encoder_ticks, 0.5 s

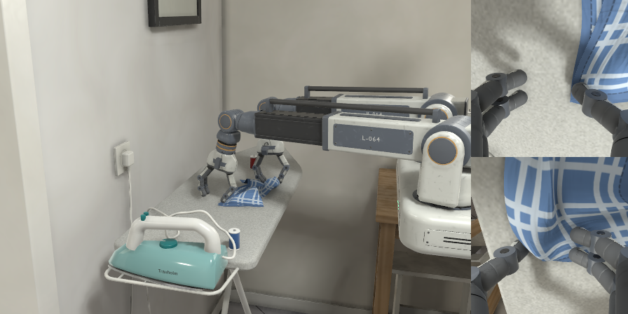R joints 11 87 100 0 -90 -10, 551 -266 900, -4 0 -100, 100 -1 -4, 40, tips 0 -29 145, 12 28 146, -12 28 146. L joints -21 87 193 -4 -74 14, 682 -55 905, 24 -3 -97, -96 13 -24, 45, tips 0 31 145, 12 -30 146, -12 -30 146. Torso joints 659. Camera 209 1355 1451, 27 -92 -28, -96 -28 0
2169,3042,100,2043,1026,1931,40,0,-29,145,12,28,146,-12,28,146,1811,3043,193,2008,1209,2202,45,0,31,145,12,-30,146,-12,-30,146,659

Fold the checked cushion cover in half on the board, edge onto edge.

2168,3042,105,2042,1025,1932,15,0,-12,140,12,15,143,-12,15,143,1811,3041,193,2007,1213,2201,47,0,35,146,12,-30,146,-12,-31,146,659
